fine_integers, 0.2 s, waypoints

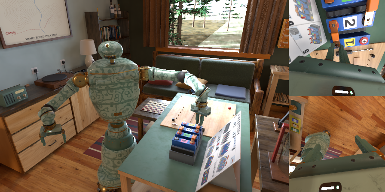R 373 -430 49, -9 0 -100, 0 -100 0, 110. L 568 457 149, 0 0 -100, -88 -47 0, 16. Base. Camera 1474 -119 802, -88 22 -41, 25 97 -2
37339,-42971,4872,31344,13,-1436,11000,56806,45732,14938,-26868,16174,-9,1608,0,0,0

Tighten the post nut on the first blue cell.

37344,-42983,4867,31346,13,-1427,11000,56842,45633,14984,-26853,16208,-3,8,-4,2,0
